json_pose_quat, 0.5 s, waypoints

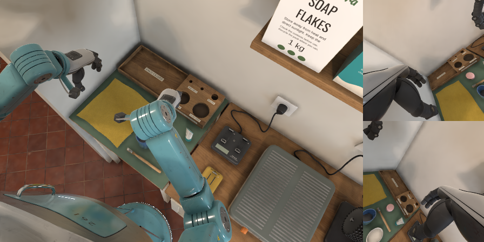R 434 -76 410, -1 -3 -100, 100 0 -1, 62, tips 15 9 125, 21 85 125, 4 85 125. L 451 180 434, 0 7 -100, -100 9 1, 62, tips 15 -9 125, 21 -86 126, 4 -85 125. Base. Camera 154 -203 1106, 37 11 -92, 35 -93 3
{"right": {"position": [0.434, -0.076, 0.410], "rotation": [0.010, 0.706, 0.708, -0.014], "gripper": 0.062, "thumb": [0.015, 0.009, 0.125], "index": [0.021, 0.085, 0.125], "middle": [0.004, 0.085, 0.125]}, "left": {"position": [0.451, 0.180, 0.434], "rotation": [0.023, -0.675, 0.737, 0.027], "gripper": 0.062, "thumb": [0.015, -0.009, 0.125], "index": [0.021, -0.086, 0.126], "middle": [0.004, -0.085, 0.125]}, "base": [0.000, 0.000, 0.000]}

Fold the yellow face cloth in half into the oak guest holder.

{"right": {"position": [0.486, 0.079, 0.522], "rotation": [0.012, 0.702, 0.712, -0.022]}, "left": {"position": [0.537, 0.281, 0.530], "rotation": [0.040, -0.655, 0.753, 0.042]}}
